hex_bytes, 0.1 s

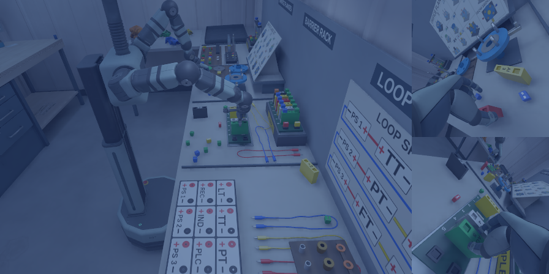R 124 706 1067, 0 100 -2, 5 3 100, 10, tips 13 22 104, 13 52 105, 5 38 53, -8 36 47. L -55 685 1614, 0 100 0, -76 0 -65, 33, tips 13 -8 105, 13 -71 105, 5 -36 63, -8 -34 56. Base. Camera 796, -4 59 80, 100 7 0

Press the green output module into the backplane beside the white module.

80B7FB82E80F80E800FFF8078287DA80F7D47D4800800800800800800800800800800800800987800800800800800800800800800800800800800800800
